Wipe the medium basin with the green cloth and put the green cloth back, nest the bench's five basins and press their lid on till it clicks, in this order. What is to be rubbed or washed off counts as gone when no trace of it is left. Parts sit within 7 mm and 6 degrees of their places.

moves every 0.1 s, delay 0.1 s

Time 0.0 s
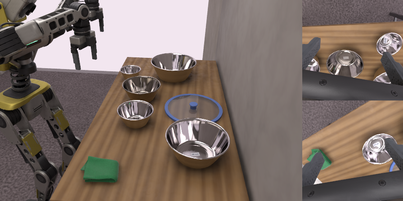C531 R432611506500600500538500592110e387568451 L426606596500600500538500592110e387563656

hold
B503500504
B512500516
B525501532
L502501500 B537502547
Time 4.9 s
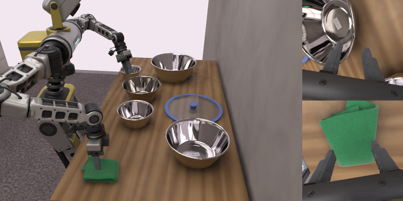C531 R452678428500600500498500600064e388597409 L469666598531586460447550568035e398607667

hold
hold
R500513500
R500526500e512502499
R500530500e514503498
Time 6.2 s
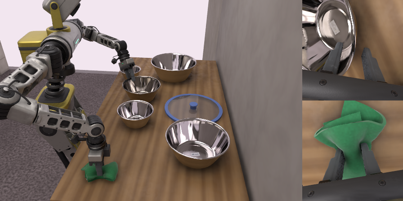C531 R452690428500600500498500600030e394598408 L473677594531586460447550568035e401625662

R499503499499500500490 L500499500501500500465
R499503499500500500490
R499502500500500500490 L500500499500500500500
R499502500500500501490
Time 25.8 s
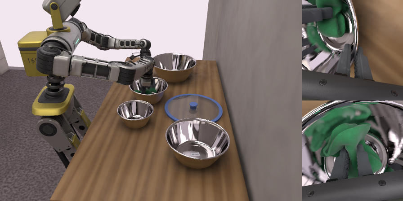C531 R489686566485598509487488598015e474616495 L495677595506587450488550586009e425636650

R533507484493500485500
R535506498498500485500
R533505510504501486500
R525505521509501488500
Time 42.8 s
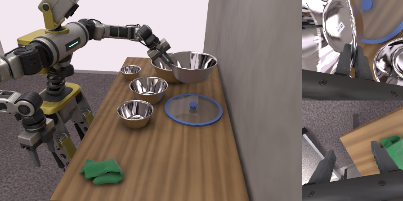C531 R410657413500600500533500594064e339598420 L527634560562578509423562489009e479613621

L496499554500481499500e482489529
L496499554501481499500e481491527
L496500553501481499500
L496499553501481499500
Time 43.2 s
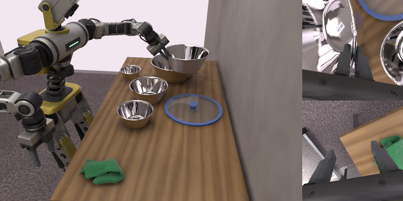C531 R410657413500600500533500594064e339598420 L525634583556578526429562467009e472608634

L495499553501481499500
L495499553501481499500
L495499551501482499500
L495499547501483499500
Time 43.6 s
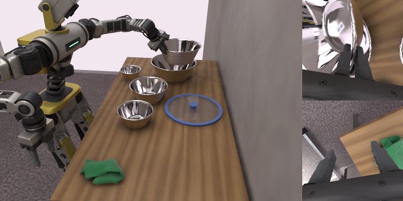C531 R410657413500600500533500594064e339598420 L523634609545579542442562446009e460604646

L495500541501485499500
L497499529502490499500
L498499517502494499500
L499499507501497499500
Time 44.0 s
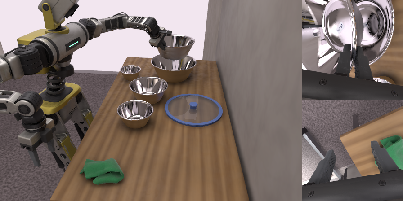C531 R410657413500600500533500594064e339598420 L521635622538578549452562438009e454602650

L500499503501499499500
hold
L500499500502500499500
hold
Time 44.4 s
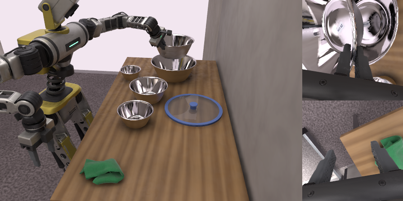C531 R410657413500600500533500594064e339598420 L521635623538578550453562438009e454602650

hold
L504508497499499502500
L509520494497498505500
L508534495498499505500
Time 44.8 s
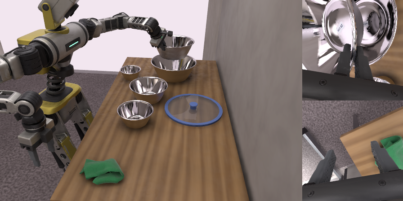C531 R410657413500600500533500594064e339598420 L522637622535580549452560436009e455602649

L503541499499500502500
L500540501499500500500
L499533501499500501500
L499527499497500503500
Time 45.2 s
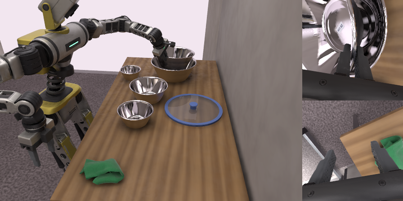C531 R410657413500600500533500594064e339598420 L524656621531583546449555434009e456607648

L499524499495500504500
L499522499493500505500
L498520498492499506500
L498516498493499506500
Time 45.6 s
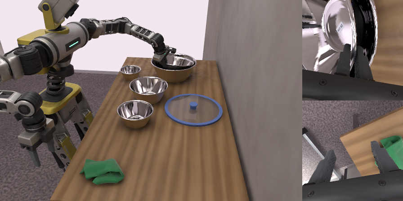C531 R410657413500600500533500594064e339598420 L524664621525589538446545429009e456608648

L498513498494500505500
L500508499496500503500
L500503500497500502510
L500500500499500501504
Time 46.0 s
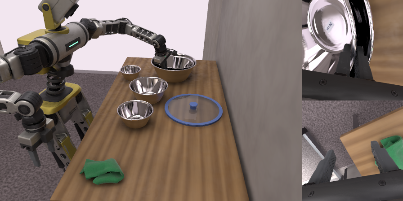C531 R410657413500600500533500594064e339598420 L523669620519593531444536425011e456609648

hold
hold
hold
hold
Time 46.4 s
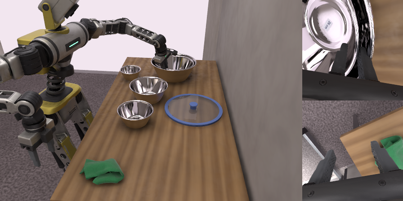C531 R410657413500600500533500594064e339598420 L523669620519593531444536425019e456609648

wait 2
L499498500
L498489497
L495479493499500500500
L491476490497498501500
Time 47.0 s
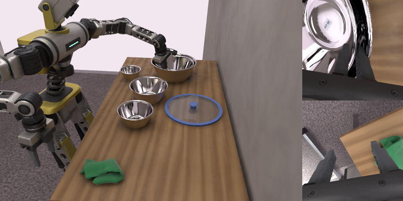C531 R410657413500600500533500594064e339598420 L523668620519593531444536425014e456609648

L487479489494494502522
L484486489490490503500
L482493489487488503500
L482498490486487503500
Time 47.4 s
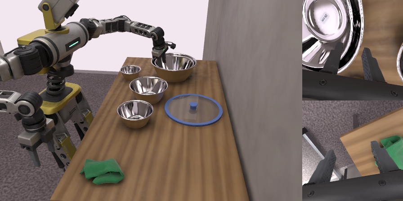C531 R410658413500600500533500594064e339598420 L518659615515596524450528418035e455606649

L482500491486487504500
L482500491486487504500
L482499490486487503500
L483499490486486503500
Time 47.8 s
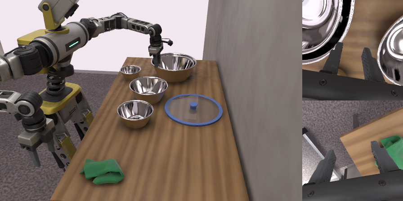C531 R410657413500600500533500594064e339598420 L509658611507600503468505405035e447601654

L483499490486487503500
L483499491486487503500
L483500491486487504500
L484501490486487504500
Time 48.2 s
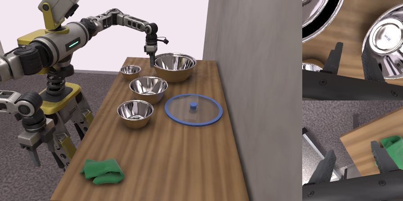C531 R410657413500600500533500594064e339598420 L502658606504599484488484402035e440595657

L484502490486487503500
L484504491486487503500
L485508492487488503500
L490516495491492502500
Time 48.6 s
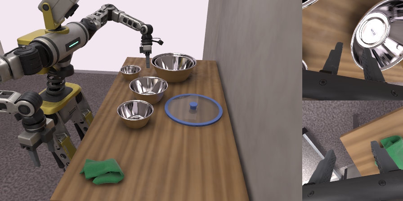C531 R410657413500600500533500594064e339598420 L496659603504594467505467406035e434590658

L496521498
L500514499
L500505500500500500500
hold
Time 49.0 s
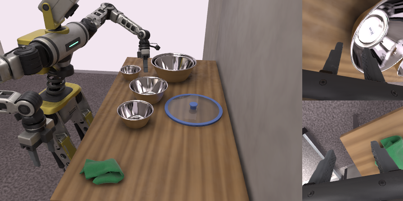C531 R410657413500600500533500594064e339598420 L493665601505591460512459410035e433589658

hold
L502512494
L503524489
L503528487
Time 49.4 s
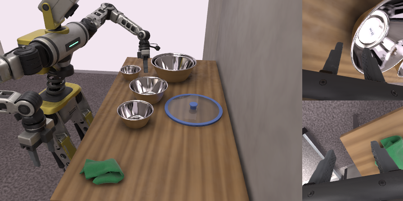C531 R410657413500600500533500594064e339598420 L494669599505591460512459410035e436591658

L502523489
L501513494
L500505498
hold
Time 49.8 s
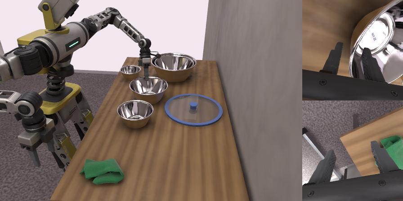C531 R410657413500600500533500594064e339598420 L494677596505591460513459410035e439595657

L500500500500500500465
hold
hold
hold
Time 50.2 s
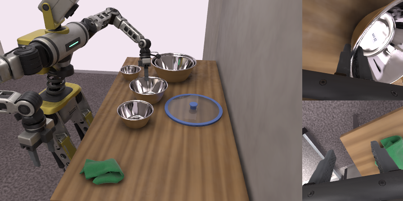C531 R410657413500600500533500594064e339598420 L494677596505591460513459410009e439595657

L500497500
L500484500497500500500
L500468499495500499500
L500454498492500498500
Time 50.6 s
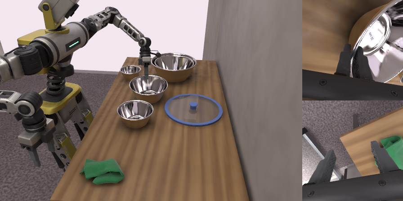C531 R410657413500600500533500594064e339598420 L494673596505591458513457410009e438594657

L500446498491500499500e480485504
L502442499490500499500e479489504
L503444503490499499500
L508452516491496499500
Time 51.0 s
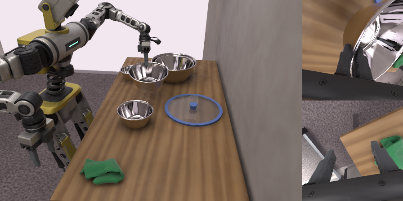C531 R410657413500600500533500594064e339597420 L495647596507584446512445417009e428587659

L515462530493492499500
L520478542496490499500
L522492549498489499500
L523499552500488499500
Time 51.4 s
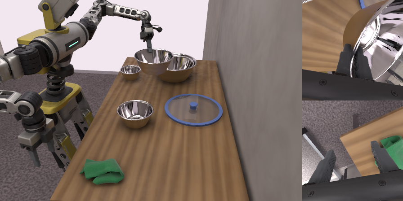C531 R410658413500600500533500594064e339597420 L502636613516580442522440423009e423584659

L524500552500488500500
L523501552500489500500
L523501552500488500500
L523501552500488499500
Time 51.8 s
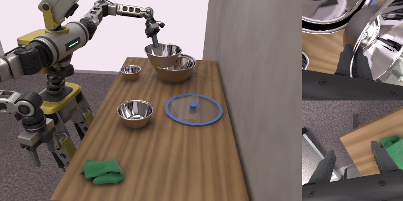C531 R410657413500600500533500594064e339597420 L511637633524580445533440427009e425585659

L523501551500488499500
L523501549500489500500
L521501546500490500500
L516501535500492499500
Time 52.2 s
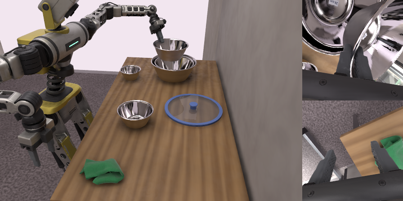C531 R410657413500600500533500594064e339597420 L521637657534580450546440434009e435591658

L511501523500494499500
L506499511
hold
hold
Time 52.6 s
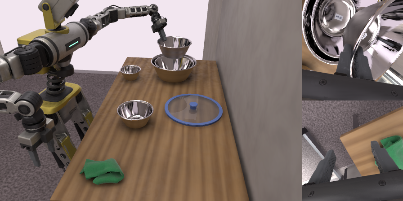C531 R410657413500600500533500594064e339597420 L524637663537580453549440437009e439594657

L500500500
hold
hold
L500515499500500500500
L501532499501500501500
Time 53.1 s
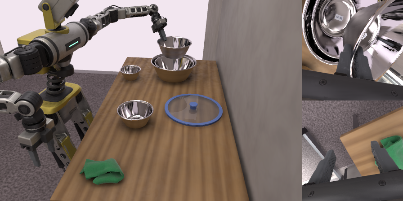C531 R410657413500600500533500594064e339597420 L524638663537580453549440437009e439594657

L502544499502500501500
L501547500502500501500
L500541500503500503500
L499532501505500504500
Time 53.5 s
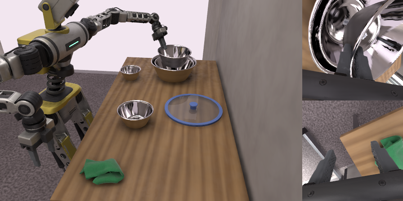C531 R410657413500600500533500594064e339597420 L524657663535582455551443435009e442598656

L499527502508500506500
L498525502511500508500
L499519502510500507500
L499513502507500505500
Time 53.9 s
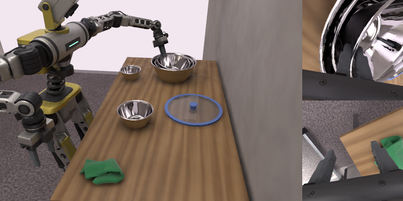C531 R410657413500600500533500594064e339597420 L524668663526591467556458428009e446601654

L498508502
L499504500502500502510
L499501500501500501505
L499499501
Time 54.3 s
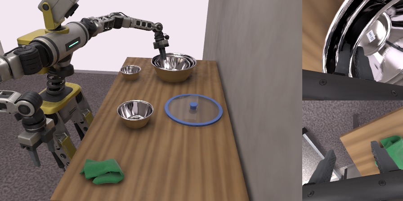C531 R410658413500600500533500594064e339597420 L524671664522593471557464426015e446602654

L498490504
L495479505
L492470503501499501500
L492470495501497502521
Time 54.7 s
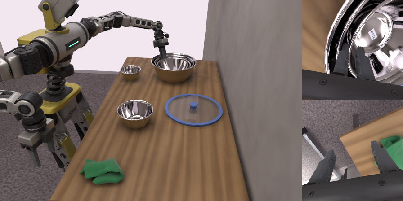C531 R410657413500600500533500594064e339597420 L522665665522593472558464426014e443598655

L493480476502494504500
L494491457503492507500
L494497448503490508500
L494499447503489508500
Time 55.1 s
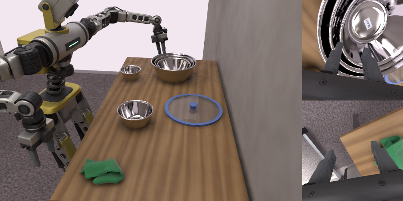C531 R410657413500600500533500594064e339597420 L519658656518595476565470430035e439594657

L494500446503490508500
L495501445503490508500
L495500446503489508500
L495500446502489508500
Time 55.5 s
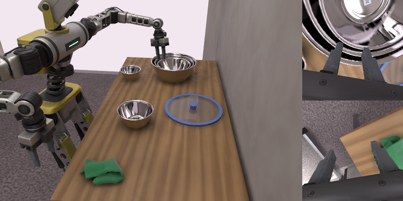C531 R410657413500600500533500594064e339597420 L517658630509598484579483441035e443597655

L495500446502490508500e526517488
L495500446503490508500e529516484
L495499446503490508500e532515480
L494500446503489508500
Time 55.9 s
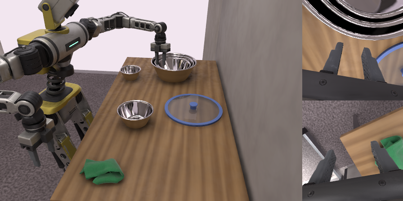C531 R410657413500600500533500594064e339598420 L515658607500599489588495454035e455604649

L494500446503489508500
L494500446503490508500
L495500446503490508500
L494500446503490508500
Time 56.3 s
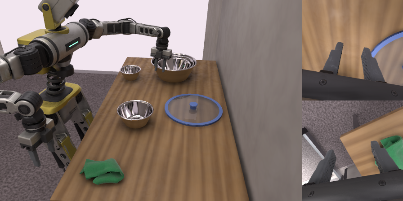C531 R410657413500600500533500594064e339598420 L513658584490599493594507468035e469611636

L494499445503489508500
L494499445503489508500
L495499445503490508500e525503454
L494500446503490508500e522495456
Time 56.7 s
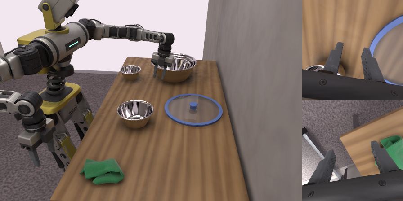C531 R410657413500600500533500594064e339598420 L511657563480598494597518482035e478614623

L494499446503490508500e519494454
L494499445503490508500e516493451
L495499445503490507500e512493450
L495501446503490507500e507495450
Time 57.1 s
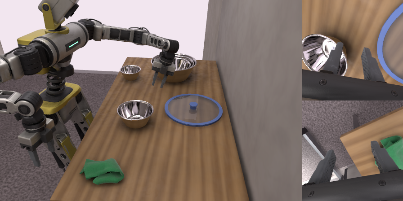C531 R410657413500600500533500594064e339598420 L508657540469595496595531497035e487612602

L495510452503491507500e502502452
L496519460502492505500
L498524476501495503500
L499523492
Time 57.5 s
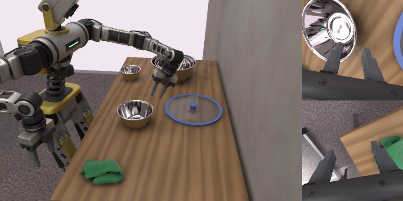C531 R410658413500600500533500594064e339598420 L507661519460592495591540511035e489612582

L500516500
hold
hold
hold
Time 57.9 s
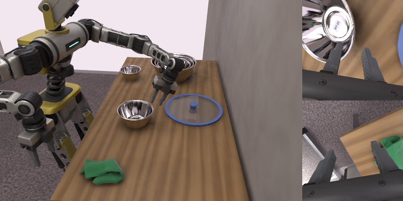C531 R410657413500600500533500594064e339598420 L506668517459591495590541513035e488615579

L495512500
L489524499
L487528499
L490523499
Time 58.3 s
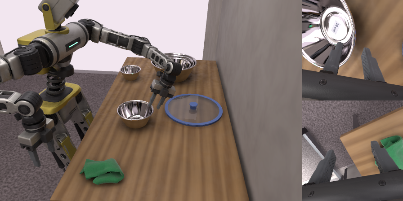C531 R410657413500600500533500594064e339598420 L503674516459591495590541513035e487618580

L494514499
hold
hold
L500499500500500500465
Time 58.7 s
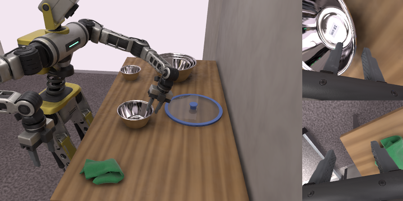C531 R410657413500600500533500594064e339598420 L501679516459591495590541513035e486621580

hold
hold
hold
L501498500
L500485500500500501500
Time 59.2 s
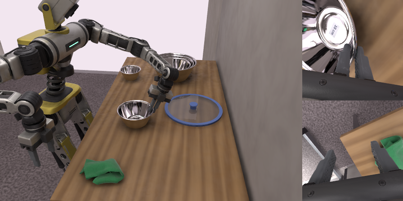C531 R410657413500600500533500594064e339598420 L501679516460591495590541513010e486621580

L500469500499500502500
L499454500499500504500
L499447501499500505500
L500444501499501506500e506469501
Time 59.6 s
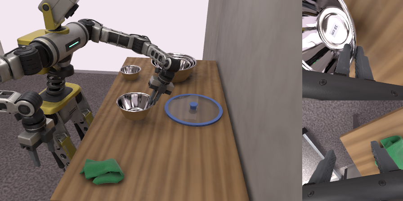C531 R410657413500600500533500594064e339598420 L501661516456589493589545512010e488614582

L501445505500503506500e506461500
L506452518500508505500e505458505
L510462532500513503500e503462512
Re500496499 L514477542500516502500e501468515
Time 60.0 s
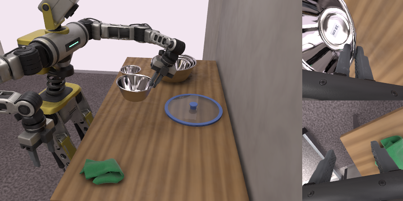C531 R410658413500600500533500594064e339598420 L503641524450586499586550502010e490597584

L515490545500518501500e499472516
L516499547500519501500e499478514
L517499547500519501500e497479514
L517500547500519501500e497482512
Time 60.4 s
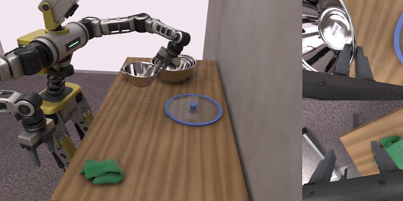C531 R410657413500600500533500594064e339597420 L510639543450586512583551479010e490587591

L517500547500519500500e497483512
L517500547500519500500e496486514
L517500547501519500500e497493515
L517500547501519500500e497497517
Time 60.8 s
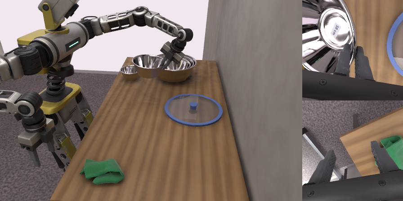C531 R410657413500600500533500594064e339597420 L517639564456586526574551456010e488581597

L518501547500519500500e496498519
L518500546500519500500e496498518
L518500546500519500500e495498519
L518500546501519500500e494498519
